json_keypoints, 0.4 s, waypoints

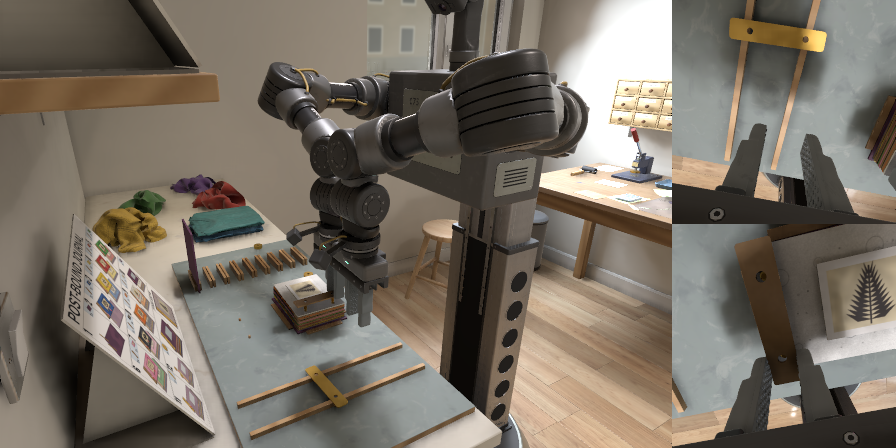R 419 66 905, 0 0 -100, 0 -100 0, 23. L 456 225 947, 0 0 -100, 0 -100 0, 31. Base. Camera 790 785 1371, -43 -83 -36, -88 47 -1
{"right": {"points": [418.5, 66.6, 1025.5, 418.9, 87.7, 905.4, 419.0, 45.0, 905.5]}, "left": {"points": [455.5, 225.5, 1067.5, 456.2, 199.9, 947.5, 456.0, 250.7, 947.4]}, "base": [0.0, 0.0, 0.000]}

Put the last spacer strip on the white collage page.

{"right": {"points": [419.0, 65.8, 1016.3, 419.4, 75.5, 896.3, 419.3, 55.5, 896.3]}, "left": {"points": [455.7, 225.3, 1067.4, 456.3, 199.8, 947.4, 456.1, 250.5, 947.4]}, "base": [0.0, -0.1, 0.000]}
